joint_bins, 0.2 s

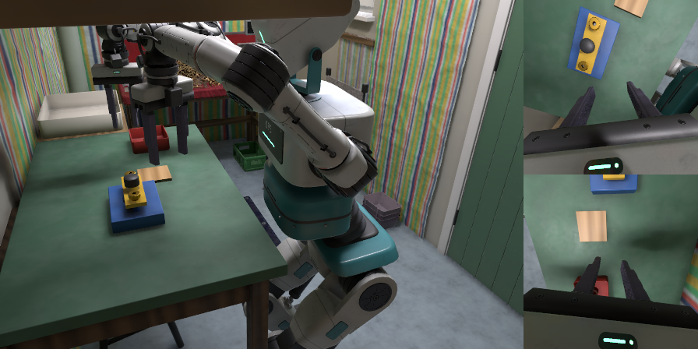R joints 137 37 -125 78 -55 95 126, 497 -276 148, 0 0 -100, 100 -9 0, 44. L joints 136 15 -104 87 133 -92 11, 395 31 173, 1 -1 -100, -83 -55 -1, 70. Torso joints 214. Base. Camera 429 913 561, -25 -85 -46, -96 27 1

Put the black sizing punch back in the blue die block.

128 128 128 128 128 128 128 88 130 133 128 137 129 130 131 139 128 128 128 128
